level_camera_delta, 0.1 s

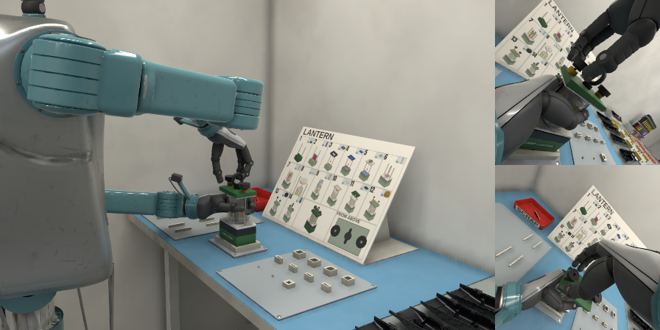R -42 284 1183, 0 100 0, 85 0 53, 40, tips 16 20 124, 24 74 125, 6 75 125. L -5 353 1124, 60 1 -80, -80 2 -60, 8, tips 21 -37 122, 24 -66 124, 7 -54 122. Base. Camera 455, 0 21 98, 100 -1 0

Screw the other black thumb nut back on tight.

R501501502500500500501t500500500m500500500 L498511500498500501492t499476490i498511498m498510495 B500500500
